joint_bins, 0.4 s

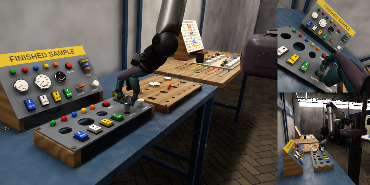R joints -4 56 18 120 33 -40 -25, 479 133 61, 3 0 -100, 100 0 3, 21, tips 15 28 124, 24 64 125, 6 65 125, -10 43 56, -22 41 51. Torso joints 866. Base. Camera 58 682 335, 53 -78 -33, -82 -57 4

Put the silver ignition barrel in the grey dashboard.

128 135 128 125 125 125 130 17 128 128 128 128 128 128 128 128 128 128 128 128 128 128 128 128 128 128 128
